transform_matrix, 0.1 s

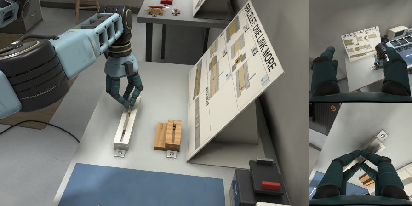R 469 109 50, 7 -14 -99, 89 45 0, 0, tips 19 -6 131, 19 8 131, -19 8 131, -19 -7 131. L 386 309 393, 84 -46 -30, -51 -85 -15, 112, tips 19 66 131, 19 -66 131, -19 -66 131, -19 66 131. Base. Camera 461 -543 527, 11 79 -60, 99 -11 3
right matrix: -0.446 0.892 0.071 0.469 0.882 0.452 -0.138 0.109 -0.155 0.001 -0.988 0.050; gripper: 0.000; thumb: 0.019 -0.006 0.131; index: 0.019 0.008 0.131; middle: -0.019 0.008 0.131; ring: -0.019 -0.007 0.131
left matrix: 0.184 -0.511 0.840 0.386 -0.274 -0.847 -0.456 0.309 0.944 -0.146 -0.296 0.393; gripper: 0.112; thumb: 0.019 0.066 0.131; index: 0.019 -0.066 0.131; middle: -0.019 -0.066 0.131; ring: -0.019 0.066 0.131
base: 0.000 0.000 0.000

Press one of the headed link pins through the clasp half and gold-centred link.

right matrix: -0.446 0.892 0.069 0.469 0.881 0.452 -0.137 0.109 -0.154 0.000 -0.988 0.050; thumb: 0.019 -0.010 0.131; index: 0.019 0.010 0.131; middle: -0.019 0.010 0.131; ring: -0.019 -0.010 0.131
left matrix: 0.183 -0.511 0.840 0.386 -0.275 -0.847 -0.455 0.309 0.944 -0.148 -0.295 0.393
